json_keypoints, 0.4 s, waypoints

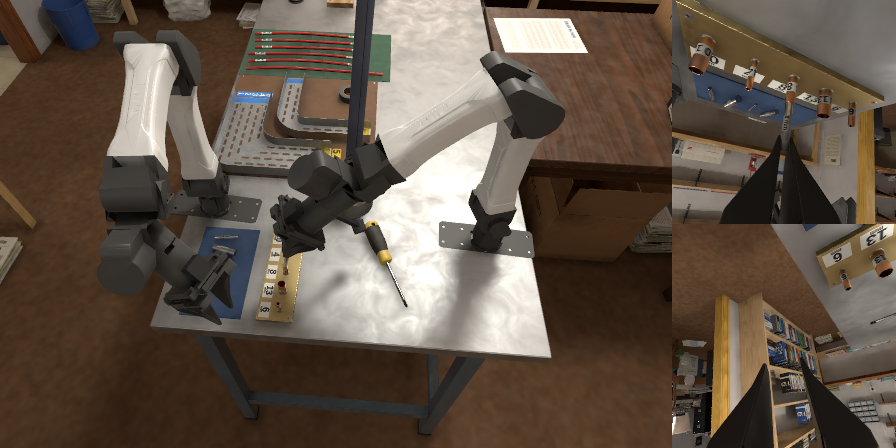R 369 -165 135, 21 67 -72, -96 30 0, 30. L 208 -94 83, 27 -70 -67, 93 38 -2, 7. Camera 662 68 814, -59 -9 -80, -15 99 0
{"right": {"points": [344.2, -245.4, 221.3, 392.8, -172.8, 135.4, 345.3, -158.1, 135.3]}, "left": {"points": [176.1, -10.0, 163.2, 220.3, -88.5, 82.8, 195.6, -98.5, 83.4]}}

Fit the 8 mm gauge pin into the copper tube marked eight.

{"right": {"points": [343.9, -245.6, 220.8, 392.2, -172.6, 135.0, 344.7, -158.2, 135.0]}, "left": {"points": [182.7, -29.7, 174.4, 219.5, -96.6, 81.3, 201.0, -104.2, 81.6]}}
